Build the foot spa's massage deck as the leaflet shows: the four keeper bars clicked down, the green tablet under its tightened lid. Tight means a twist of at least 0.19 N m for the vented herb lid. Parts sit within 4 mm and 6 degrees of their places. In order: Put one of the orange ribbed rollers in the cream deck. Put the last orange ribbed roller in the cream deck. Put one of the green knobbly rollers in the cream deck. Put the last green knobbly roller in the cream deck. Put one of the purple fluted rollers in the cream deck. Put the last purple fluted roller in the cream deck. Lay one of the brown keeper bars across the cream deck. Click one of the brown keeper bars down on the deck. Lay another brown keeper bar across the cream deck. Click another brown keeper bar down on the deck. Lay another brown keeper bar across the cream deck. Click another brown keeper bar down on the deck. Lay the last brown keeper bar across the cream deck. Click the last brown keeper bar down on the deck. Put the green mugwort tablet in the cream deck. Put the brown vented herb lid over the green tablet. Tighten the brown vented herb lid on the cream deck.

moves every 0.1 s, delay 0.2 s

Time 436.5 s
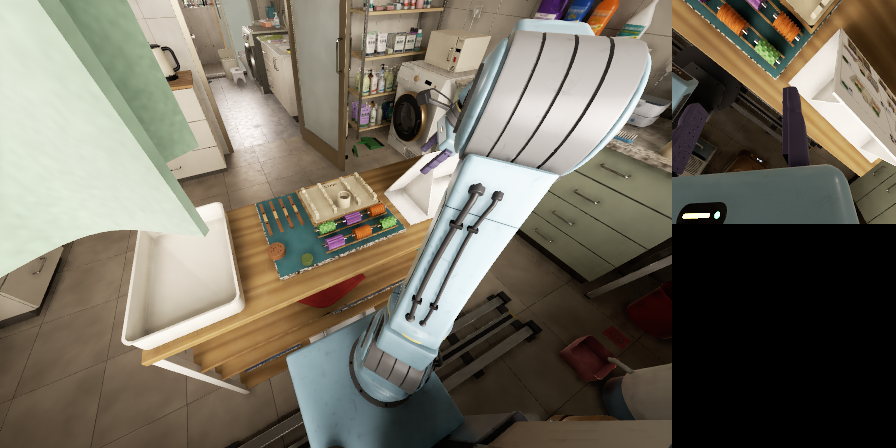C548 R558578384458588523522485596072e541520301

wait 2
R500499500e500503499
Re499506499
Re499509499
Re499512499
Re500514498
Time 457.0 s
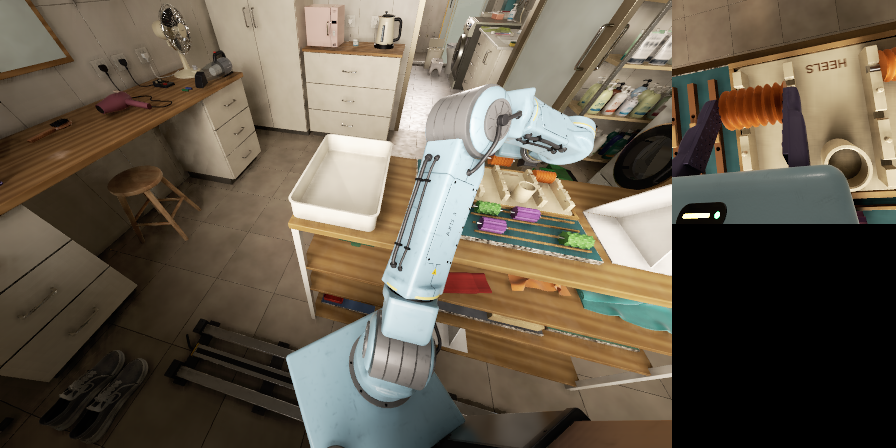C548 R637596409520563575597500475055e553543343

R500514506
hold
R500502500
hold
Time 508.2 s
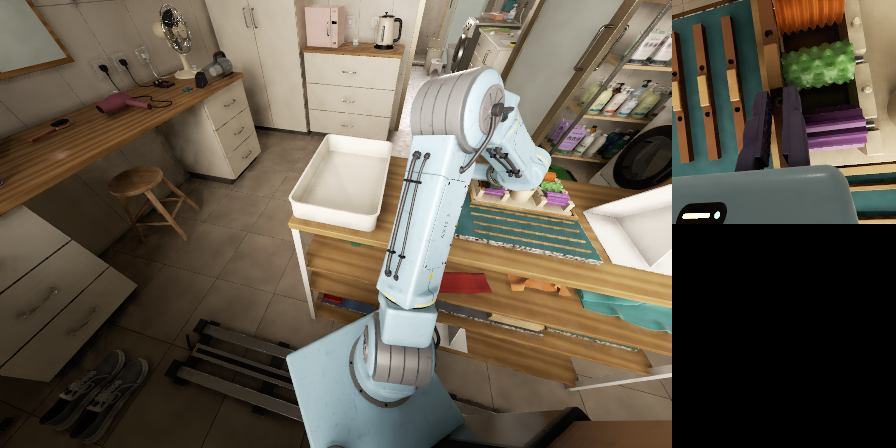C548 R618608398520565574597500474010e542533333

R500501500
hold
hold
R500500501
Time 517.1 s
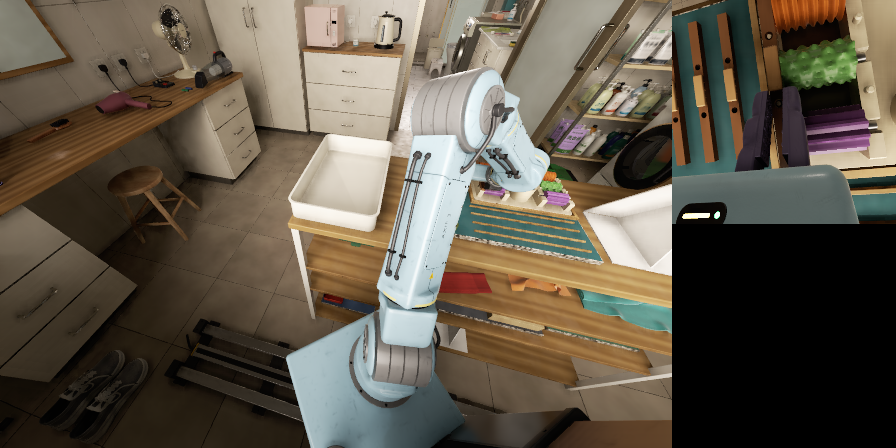C548 R618609398520565573597500474010e542534334

hold
R499499500500500500511
hold
hold
hold
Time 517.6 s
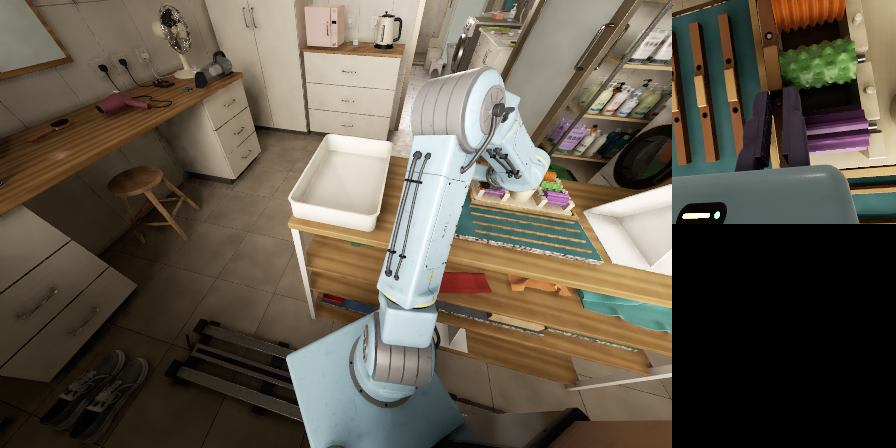C548 R618609398520565574596500474013e542533334

R500500500
R502500499
R503499499
hold
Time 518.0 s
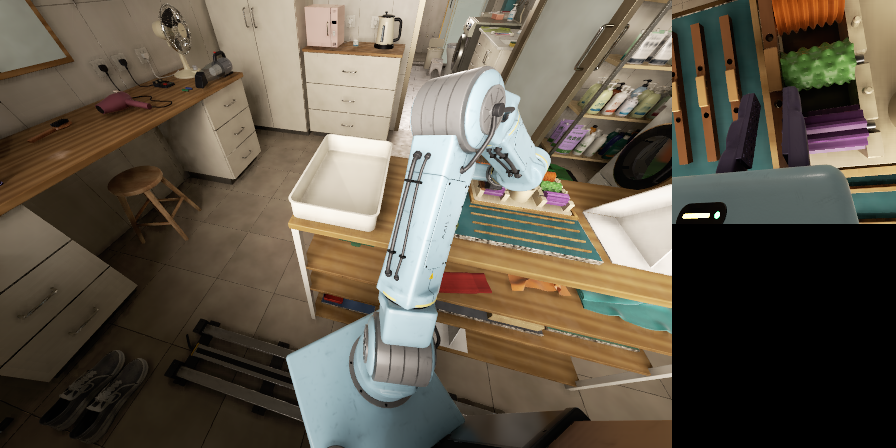C548 R618608398520565574597500474021e543533334

hold
hold
hold
hold
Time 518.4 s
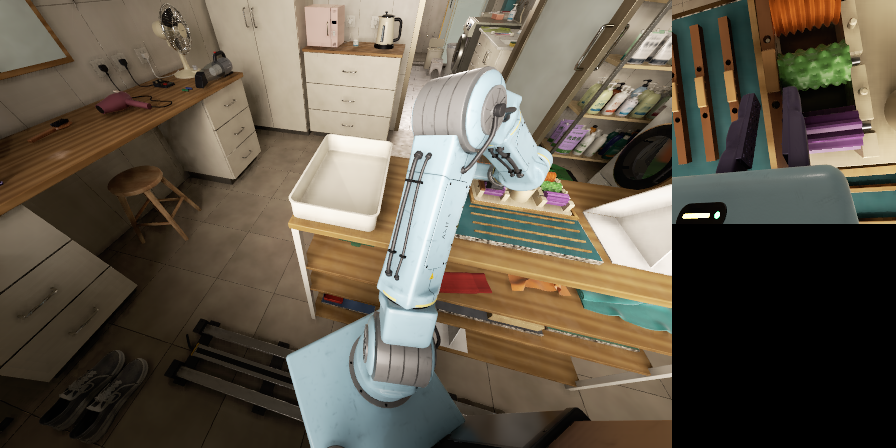C548 R618608398520565574597500474021e543534334

R500501500
hold
R500501500
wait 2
R499499500
R498499500500500500479
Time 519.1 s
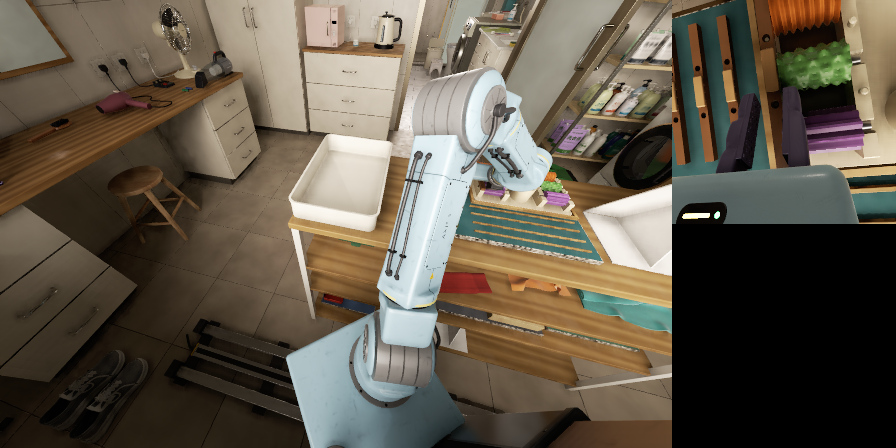C548 R618608398520565574597500474021e543534334

R498499500
hold
hold
hold
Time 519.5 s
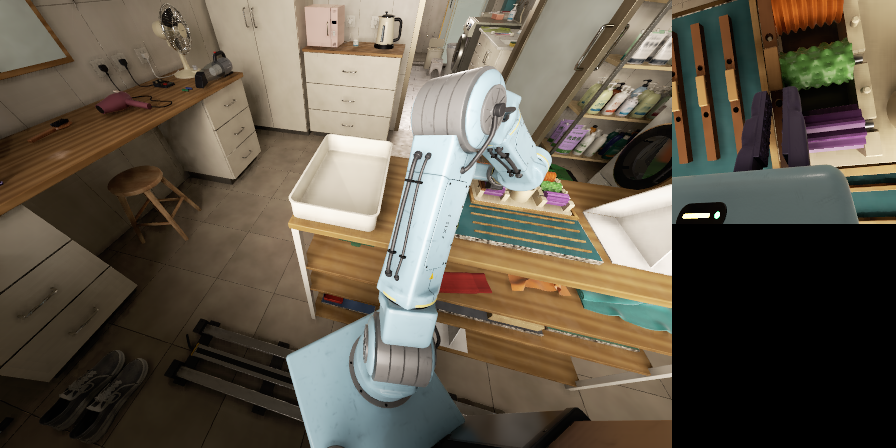C548 R618608398520565573597500474010e543533333

hold
R500495500
R500490500
R500490500
R499494501
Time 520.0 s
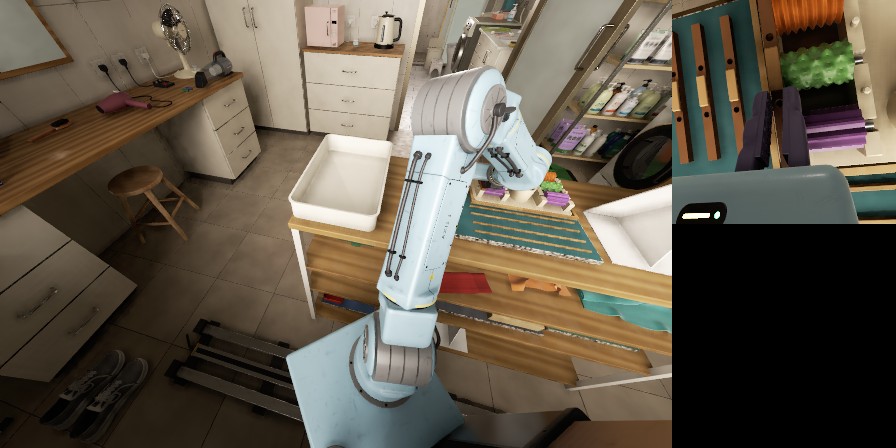C548 R618606398520565573596500474010e542533332

hold
R500499500
hold
hold
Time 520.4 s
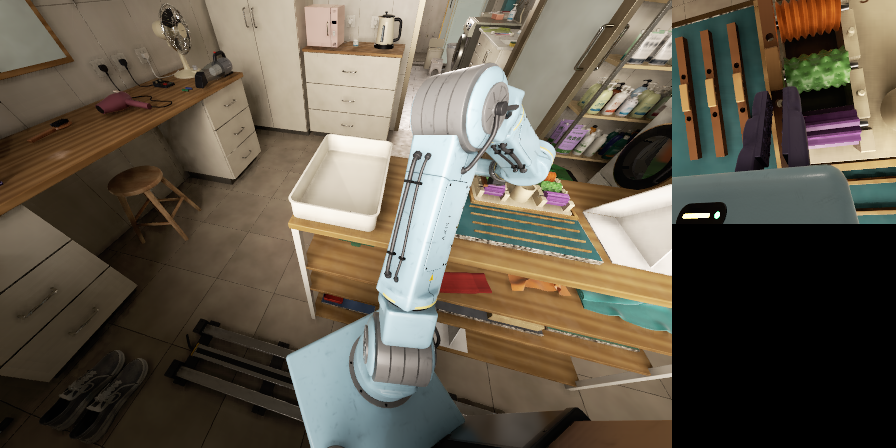C548 R618604398520565573597500474010e542532332

hold
R500502500
R500505500
R500506500
R500506500
R500505500
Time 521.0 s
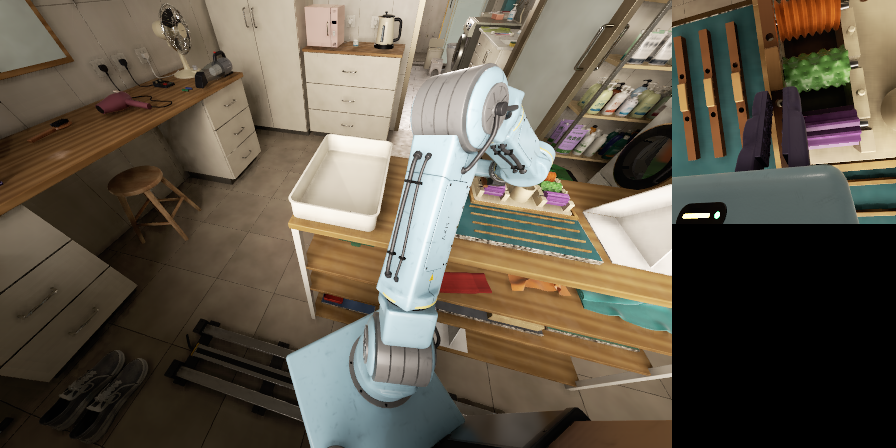C548 R618606398520565573597500474010e542533332

R500504500
R500504500
R500504500
R500503500
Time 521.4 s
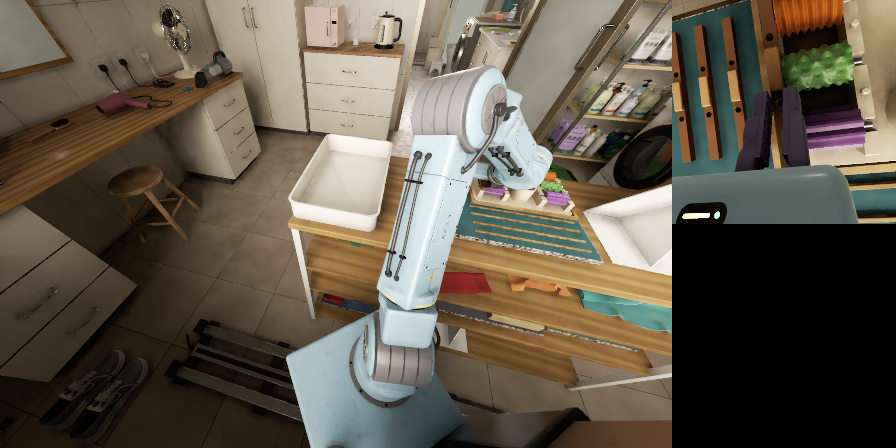C548 R618608398520565574597500474010e542533333

R500503500
R500503500
R500500500
hold
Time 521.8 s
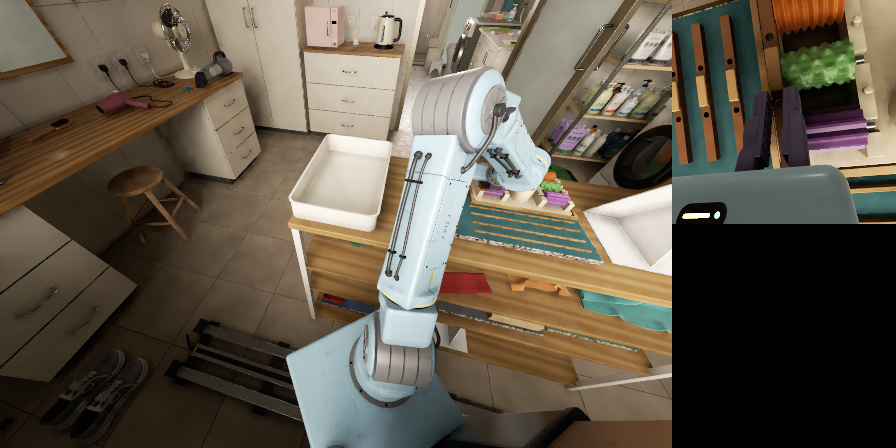C548 R618608398520564574597500474010e543533334

hold
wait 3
R500500500500500500511
hold
hold
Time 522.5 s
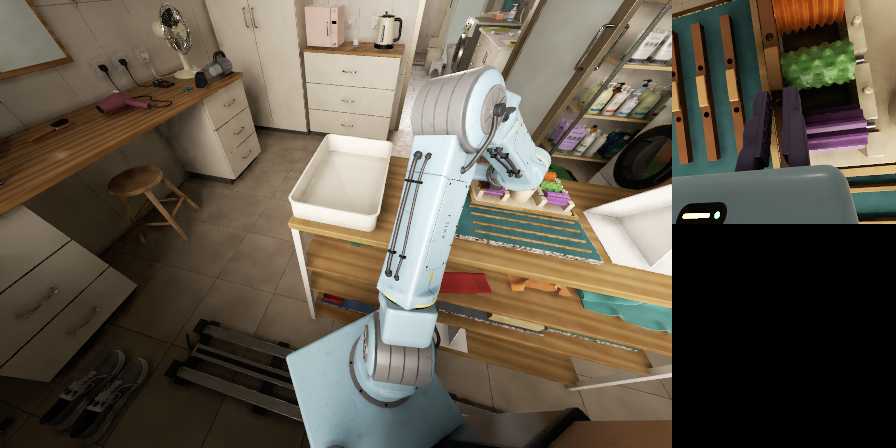C548 R618608398520565574597500474014e543533333

hold
R501499500
R501496500
R502493500
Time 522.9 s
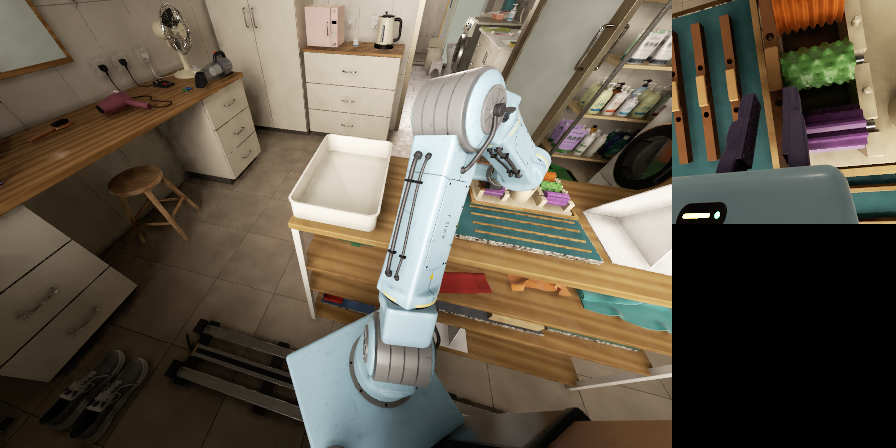C548 R618608398520565574597500474021e543533333

R501492501
R499494505
R497496511
R496499513500500500479
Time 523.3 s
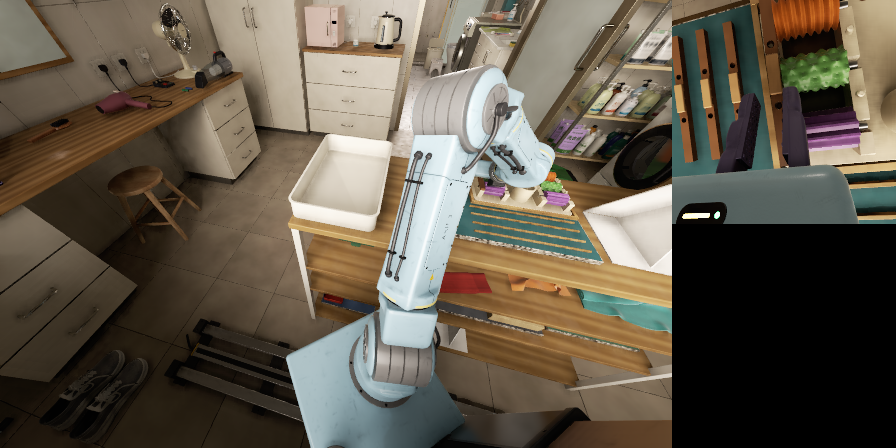C548 R618605400520565574596500474021e542533333

R497502510
R498502506
hold
R500500501
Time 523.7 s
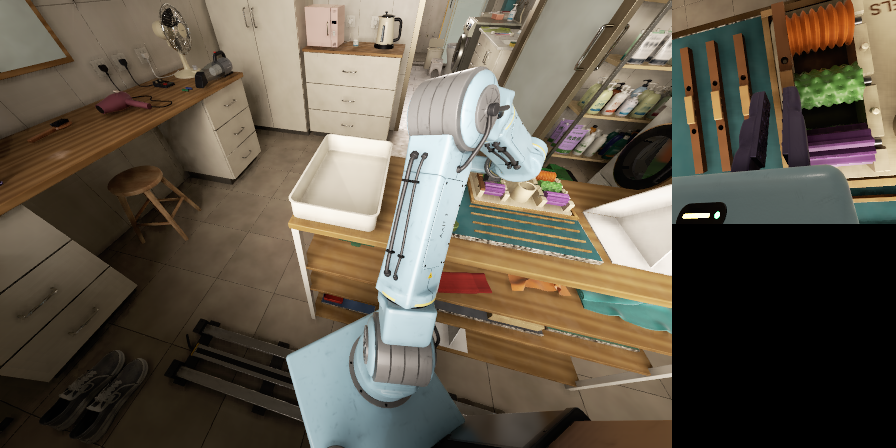C548 R617605403520565573597500474000e541534335

hold
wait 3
R500501499
R500503499
R500504500
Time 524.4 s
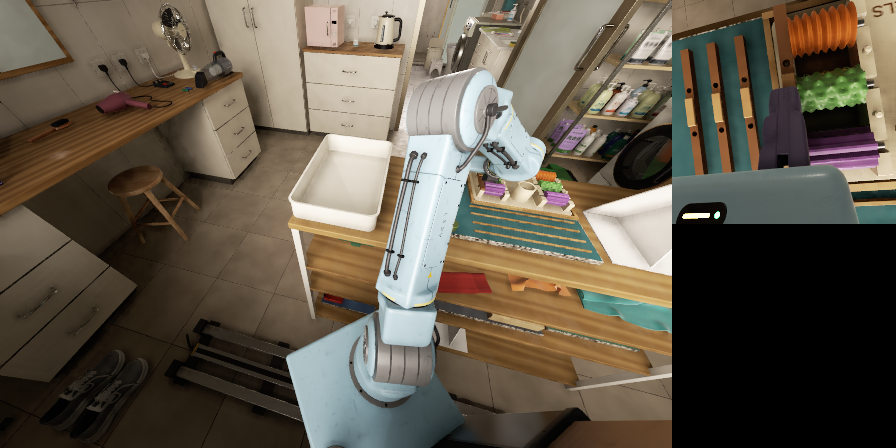C548 R617606403520565574597500474000e541534335

R500504501
R500504500
R500506500
R500507500
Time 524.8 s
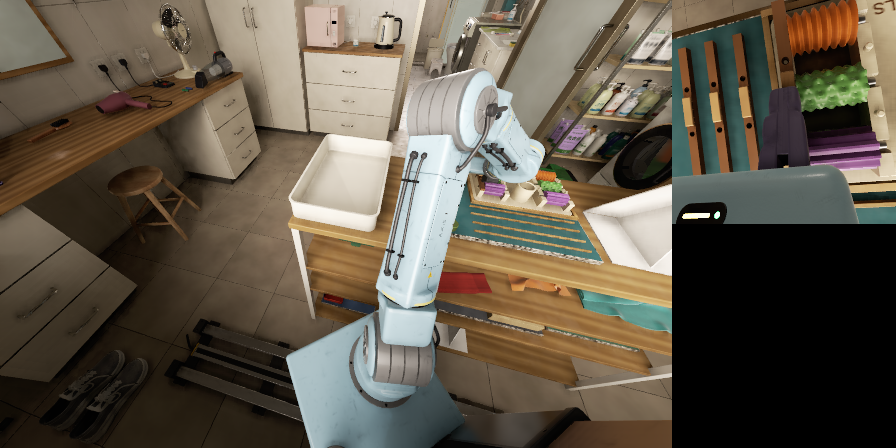C548 R617606404520564574596500474000e542534335

R500509500
R500510500
R500511500
R500512501
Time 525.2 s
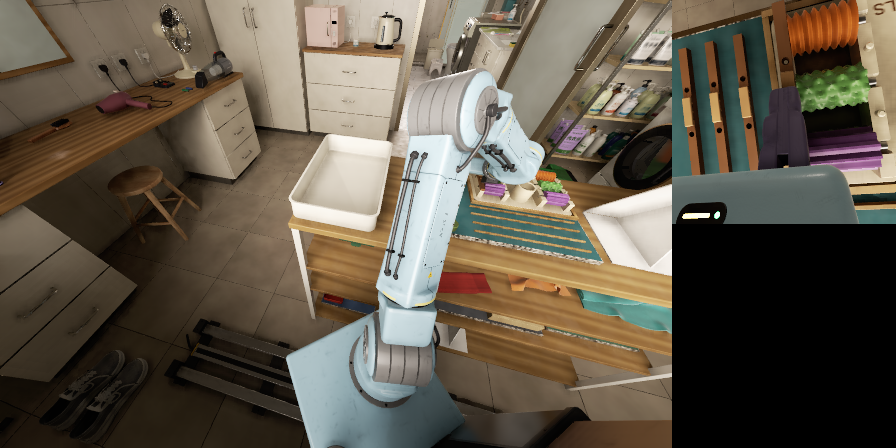C548 R617607404520563575597500474000e542534336

R500514501
hold
R501501501499500500500
R500501501498500500500
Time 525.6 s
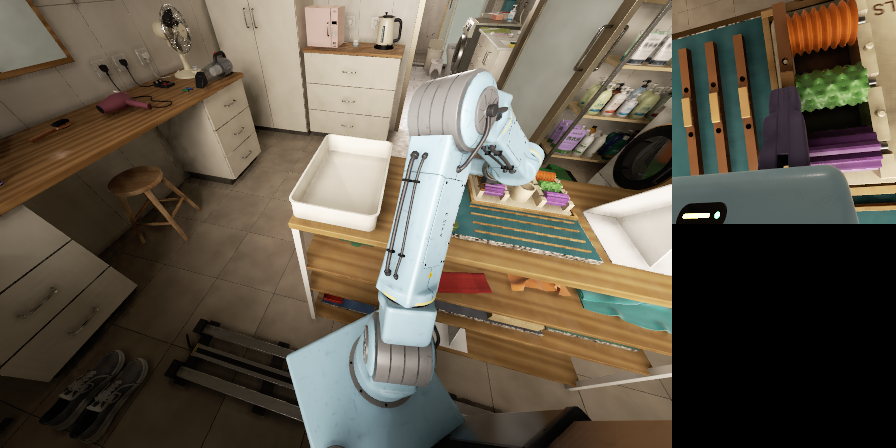C548 R617607404520563575597500474000e542534336

hold
hold
hold
hold
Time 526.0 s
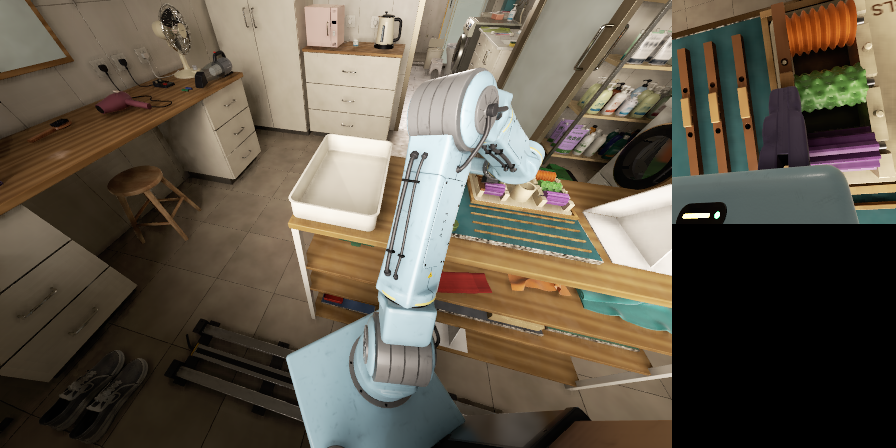C548 R617606403521564574596500474000e542534335

R500500500498500501500
R500498499498500501515
R501497495
R502497490
R504500487
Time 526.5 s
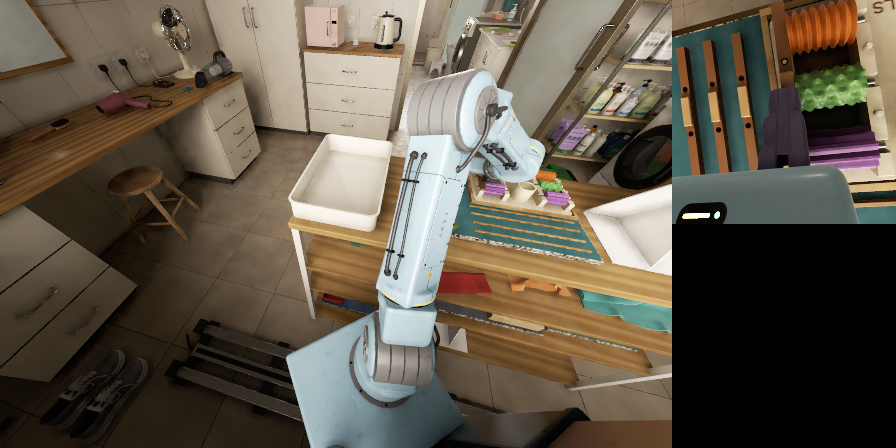C548 R617606403520565573596500474011e542534335

R504504489
R502507494
R500507498
R499506500
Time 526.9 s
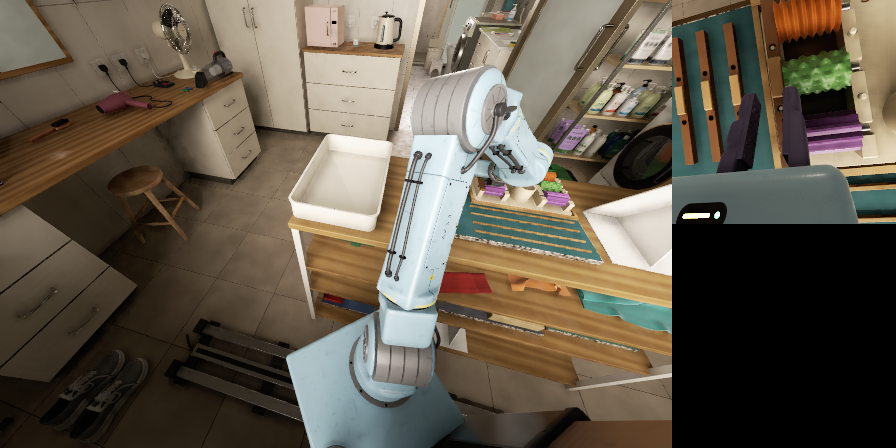C548 R618607398520565573596500474021e543533333

R498503500
hold
hold
R500501501500500500479
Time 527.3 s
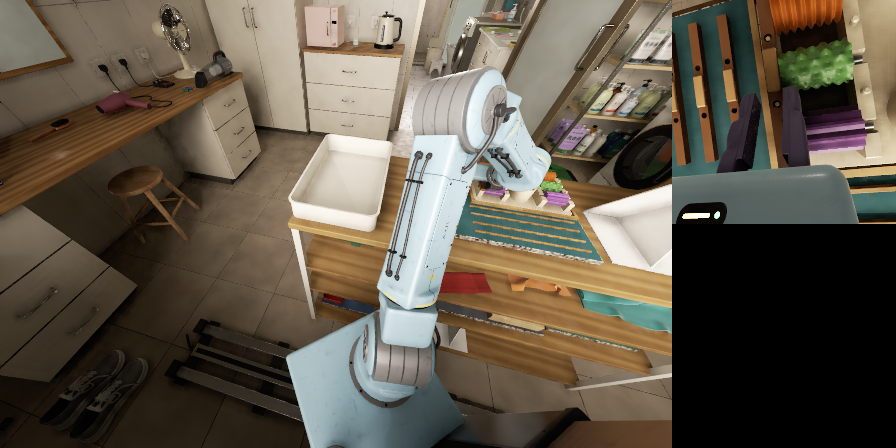C548 R618609398520565573596500474021e543533333

hold
R500500500
hold
hold
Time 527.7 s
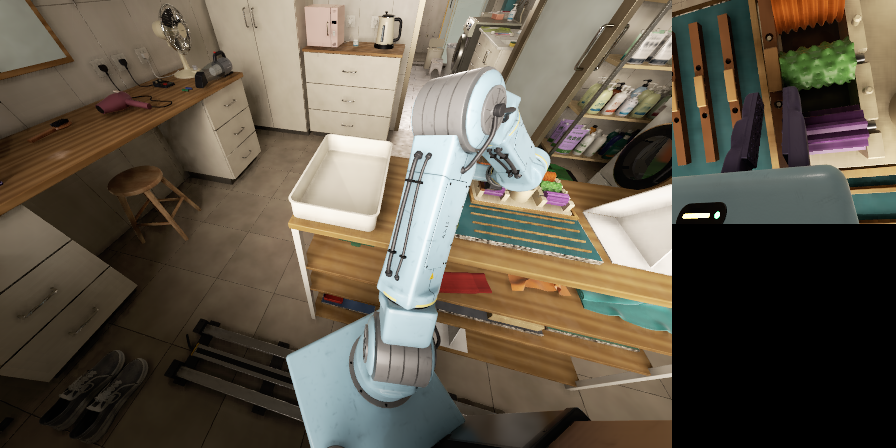C548 R618609398520565573596500474011e543533334

hold
hold
hold
R500499500
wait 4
R500498500
hold
hold
hold
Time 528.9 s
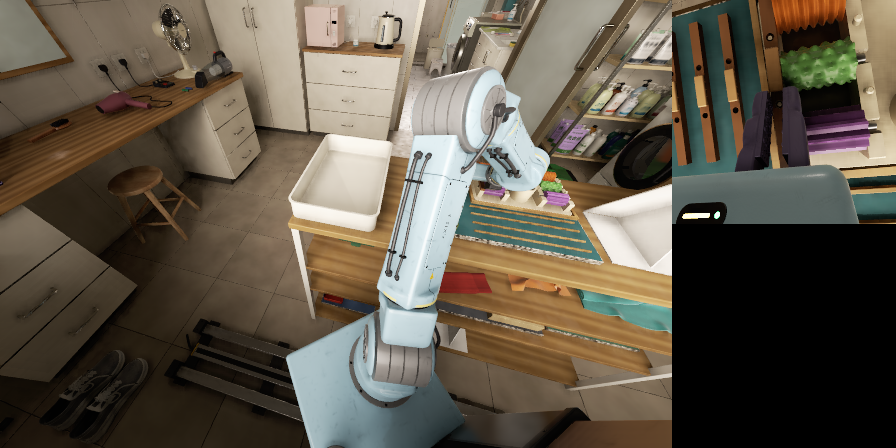C548 R618609398520565573596500474010e543533333

R500498500501500501500
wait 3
R500500500
R500500500500500499500
hold
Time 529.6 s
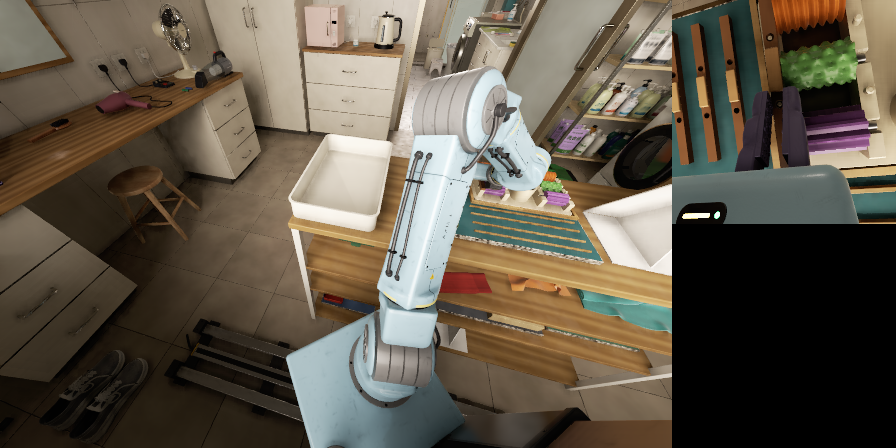C548 R618608398519565573596501474010e543533333

hold
R500500500
R500500500500500500511
hold
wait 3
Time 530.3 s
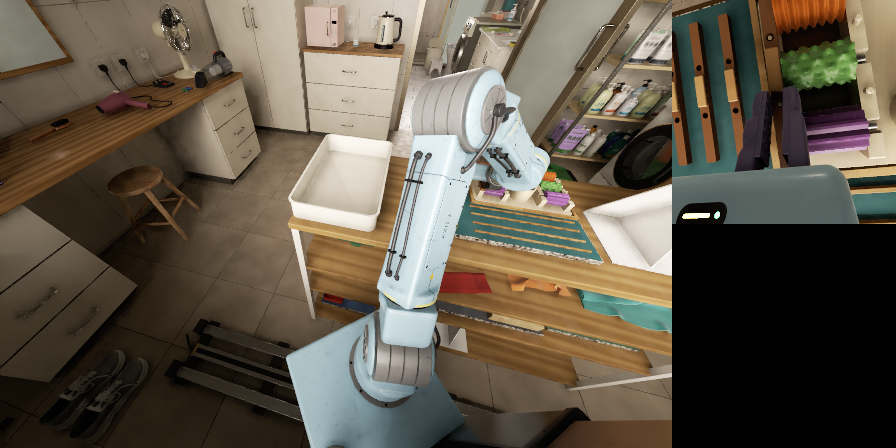C548 R618609398520565573596500474010e543533334

hold
hold
hold
hold
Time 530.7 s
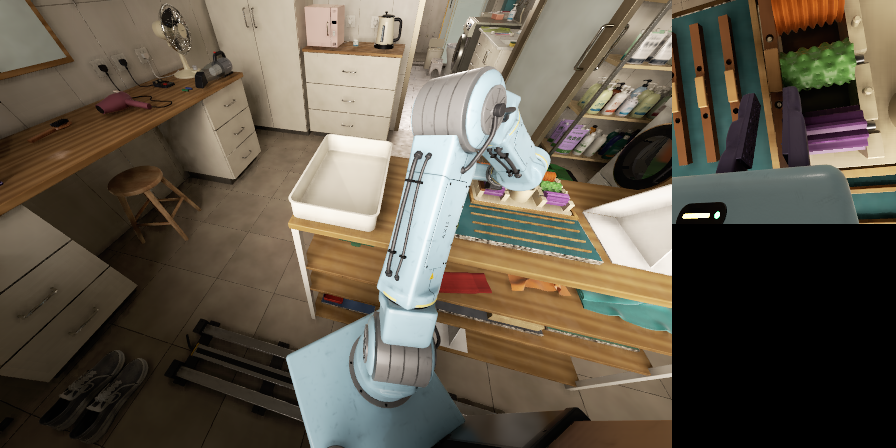C548 R618609398520565573596500474021e543533334

R501501499
R503501499
hold
hold
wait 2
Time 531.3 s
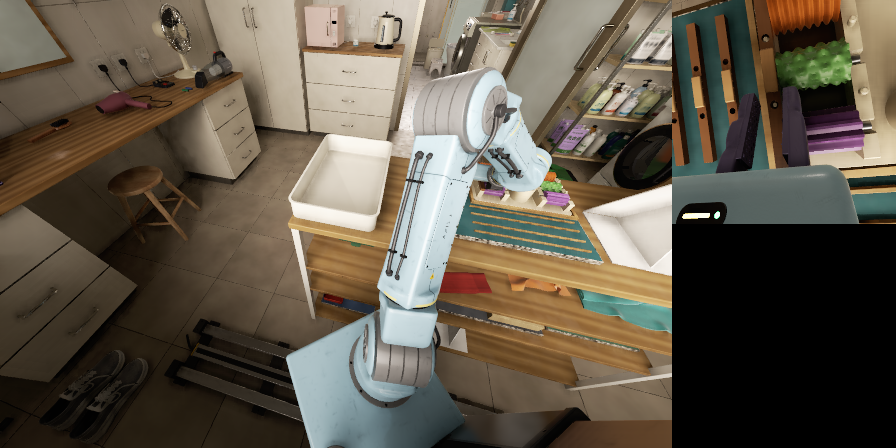C548 R619609398520565573596500474021e543534334

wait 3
R497491500
R491484500500500500503
R475490501
R459502504500499500500
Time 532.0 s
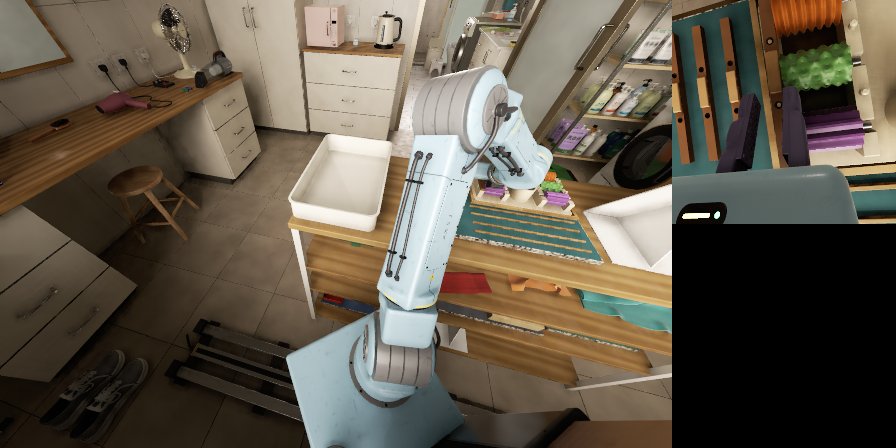C548 R617605398520565573596500474024e542532331

R451510505
R451513504
R457513503
R464512503
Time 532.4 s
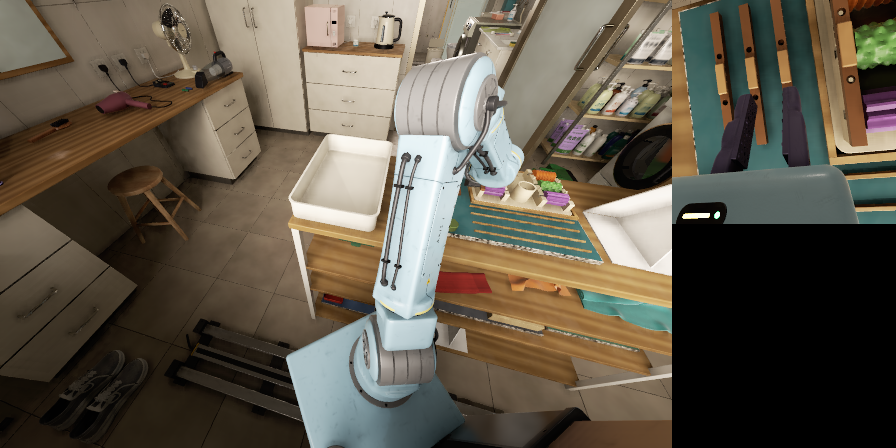C548 R597608400519565574597500474024e532528325

R475508502
R483505501
R492503501
hold
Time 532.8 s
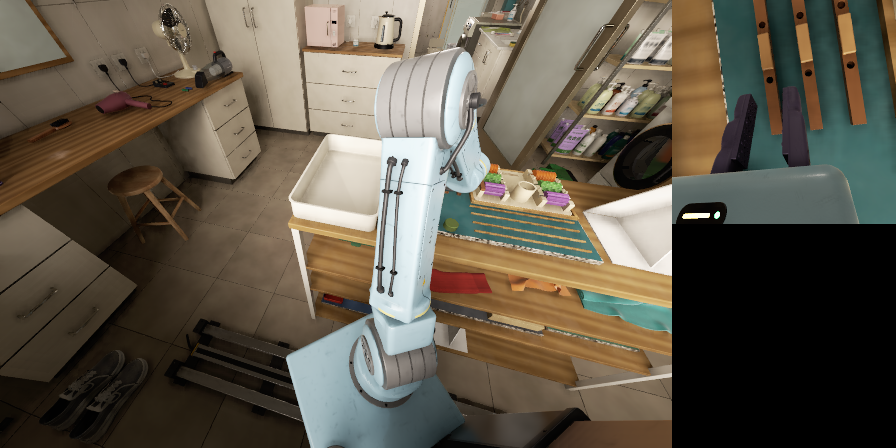C548 R585612401519565574597500474024e526527324

R500500500
hold
R500501501
R501504505
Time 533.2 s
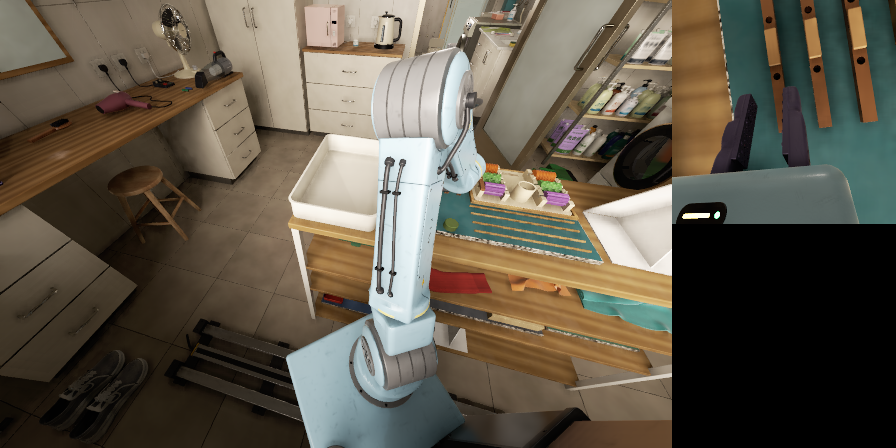C548 R585612401519565574597500474024e526527324

R502507509
R503509512
R503509512501500499500
R502508510
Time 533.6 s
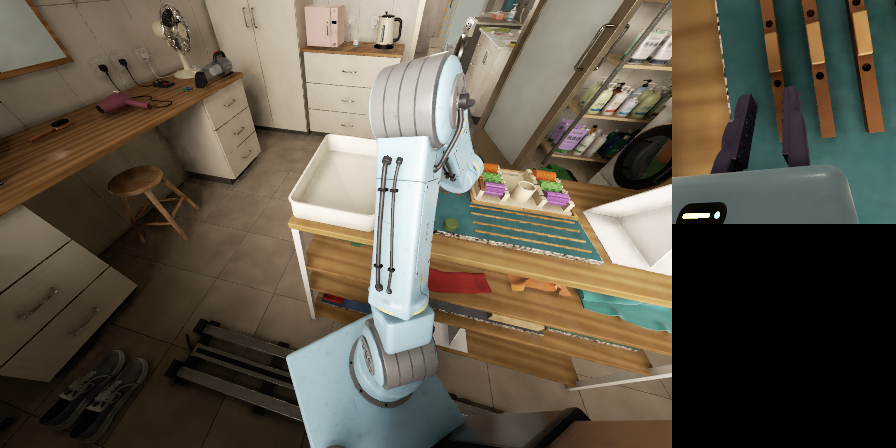C548 R585615404519565574597500475024e525529329

R501506507
hold
R500500501
hold
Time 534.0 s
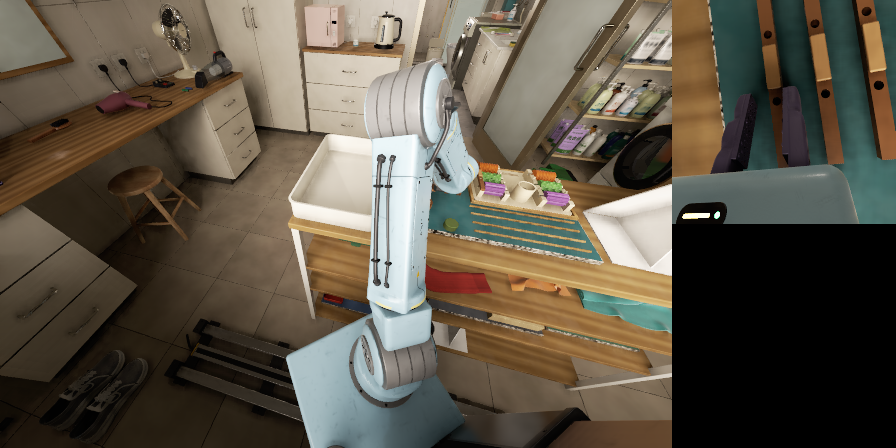C548 R586618408520564574597500474024e525532333

R500500500500500500476
R499500500
hold
hold
hold
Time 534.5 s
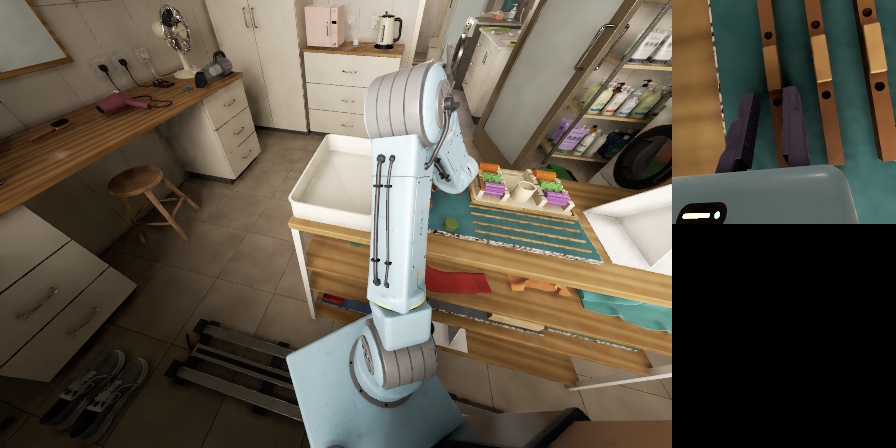C548 R586617408520564574597500474011e525532333

hold
hold
hold
R502490500
R505479499
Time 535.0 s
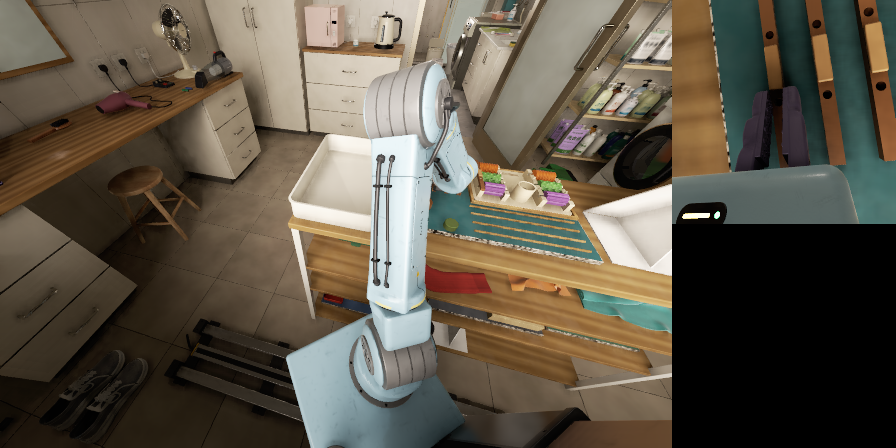C548 R586617408520564574597500475010e525532333

R518474494
R531476491
R542480488
R545486487
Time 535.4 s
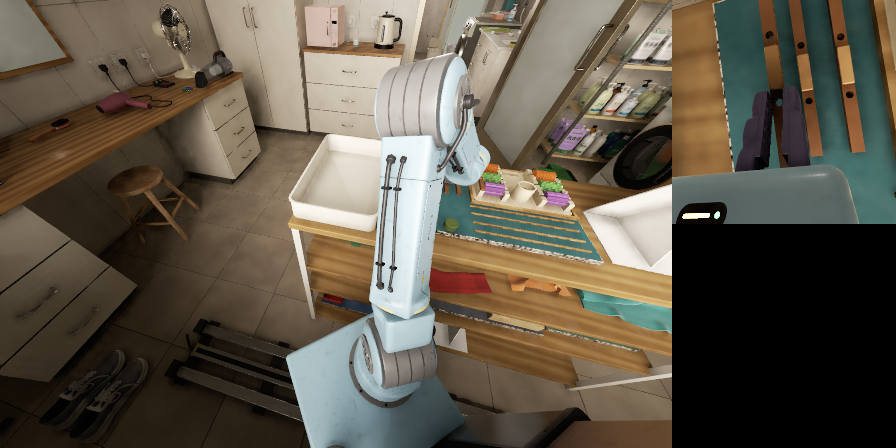C548 R593608405520564574597500474010e530528327

R548490487
R548492487
R548494487
R546496487
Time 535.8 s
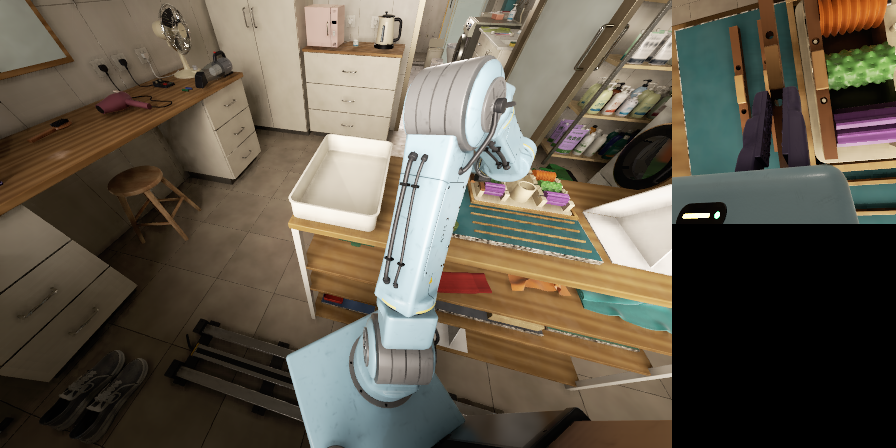C548 R617602399520564574597500474010e540530329

R540500488
R533505490
R521509494
R510509497
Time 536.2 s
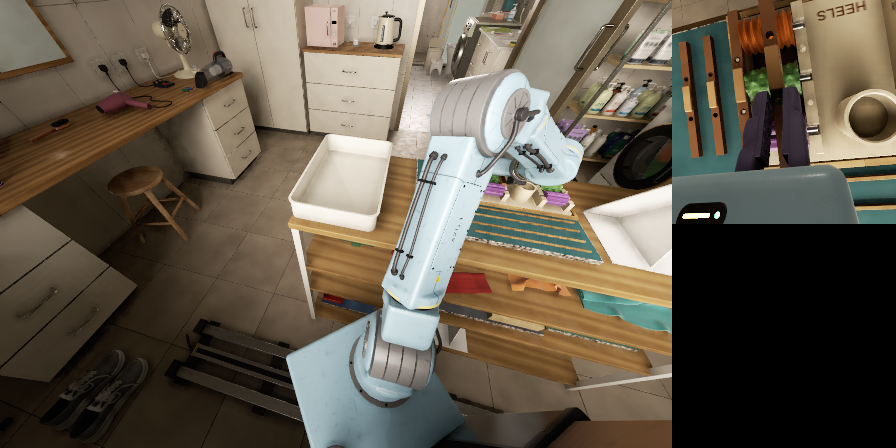C548 R633603394520565574597500474010e552535333

R503506499
hold
hold
hold
